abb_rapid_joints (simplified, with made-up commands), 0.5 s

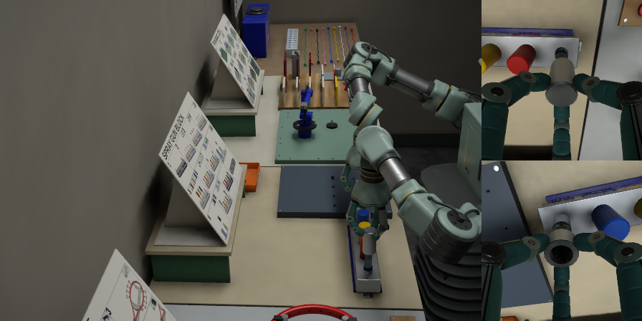R joints 118 19 -105 113 -94 90 -161, 399 -33 113, 0 0 -100, 73 69 0, 29, tips 0 -23 146, 19 11 146, -20 11 146. L joints 98 46 -73 115 -128 138 135, 423 222 152, 0 0 -100, -44 90 0, 26, tips 0 21 146, 18 -11 146, -18 -10 146. Torso joints 298. Base. Camera 693 1539 1037, 2 -89 -46, -100 0 -5
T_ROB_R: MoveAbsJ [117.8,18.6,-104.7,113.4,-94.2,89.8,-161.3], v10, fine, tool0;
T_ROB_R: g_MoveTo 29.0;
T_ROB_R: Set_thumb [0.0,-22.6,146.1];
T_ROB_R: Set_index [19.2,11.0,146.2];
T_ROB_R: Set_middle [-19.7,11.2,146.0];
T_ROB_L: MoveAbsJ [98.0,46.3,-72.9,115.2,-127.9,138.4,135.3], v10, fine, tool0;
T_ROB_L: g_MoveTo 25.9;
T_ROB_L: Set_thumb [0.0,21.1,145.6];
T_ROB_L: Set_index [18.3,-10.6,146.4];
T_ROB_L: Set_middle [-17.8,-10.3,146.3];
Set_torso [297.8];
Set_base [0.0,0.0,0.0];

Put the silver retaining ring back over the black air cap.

T_ROB_R: MoveAbsJ [116.9,18.4,-105.1,114.0,-95.1,89.0,-160.2], v10, fine, tool0;
T_ROB_R: g_MoveTo 14.0;
T_ROB_R: Set_thumb [0.0,-7.8,139.3];
T_ROB_R: Set_index [0.0,0.1,135.4];
T_ROB_R: Set_middle [-1.3,0.4,136.2];
T_ROB_L: MoveAbsJ [98.0,46.3,-72.9,115.1,-127.9,138.5,135.2], v10, fine, tool0;
T_ROB_L: g_MoveTo 10.9;
T_ROB_L: Set_thumb [1.0,6.1,139.1];
T_ROB_L: Set_index [-2.6,0.5,134.4];
T_ROB_L: Set_middle [2.2,0.7,135.3];
Set_base [-0.2,0.1,0.0];
